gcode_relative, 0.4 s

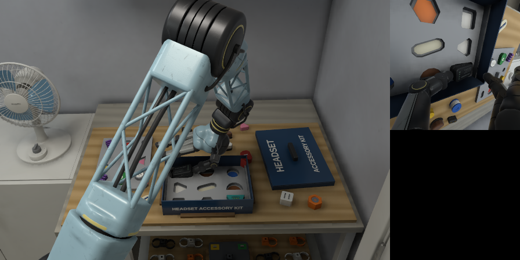R 588 -316 65, 10 45 -89, 19 87 46, 72, tips 0 -16 176, 30 126 155, 0 78 178, -30 127 155. Base. Camera -302 -151 943, 77 -15 -63, -22 -98 -3

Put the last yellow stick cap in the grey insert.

G91 G1 X1.3 Y7.3 Z0.3 A5.6 B-1.0 C0.1 S71.6
